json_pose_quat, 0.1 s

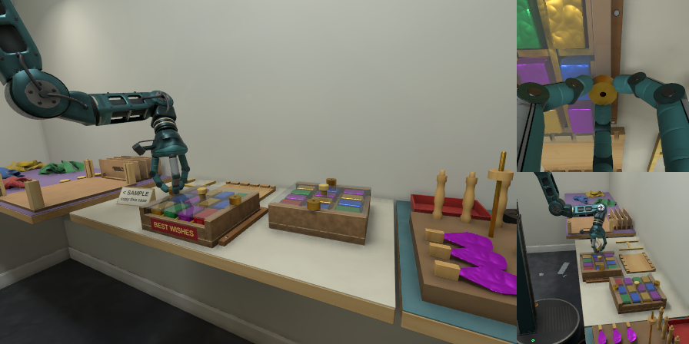R 382 -140 85, 0 0 -100, 57 82 0, 24, tips 0 -20 152, 18 10 152, -18 10 152. Base. Camera -111 -645 261, 88 42 -21, 42 -91 -4
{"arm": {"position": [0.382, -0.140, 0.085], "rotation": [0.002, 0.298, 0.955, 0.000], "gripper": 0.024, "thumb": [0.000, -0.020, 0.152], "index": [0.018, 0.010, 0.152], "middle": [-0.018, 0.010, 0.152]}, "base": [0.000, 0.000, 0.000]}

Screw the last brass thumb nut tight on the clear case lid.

{"arm": {"rotation": [0.000, 0.299, 0.954, 0.000], "gripper": 0.026, "thumb": [0.000, -0.022, 0.152], "index": [0.019, 0.010, 0.152]}}
